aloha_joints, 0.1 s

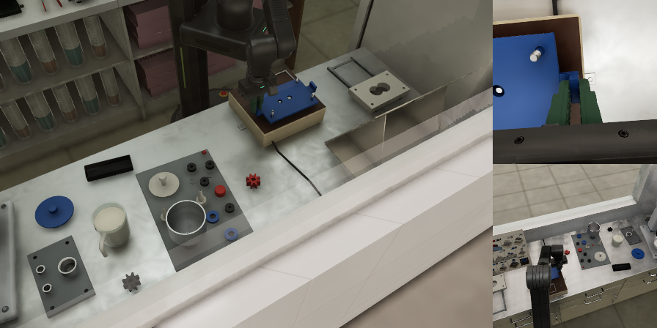R joints 53 45 75 0 59 -17, 341 -488 117, 0 0 -100, -60 -80 0, 9. Torso joints 491. Base. Camera 648 -1410 1099, -20 57 -80, 93 38 3
[0.931, 0.794, 1.311, -0.001, 1.031, -0.290, 0.09, 0.491, 0.000, 0.000, 0.000]

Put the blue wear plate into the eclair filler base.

[0.933, 0.804, 1.313, 0.006, 1.027, -0.292, 0.00, 0.491, 0.000, 0.000, 0.000]
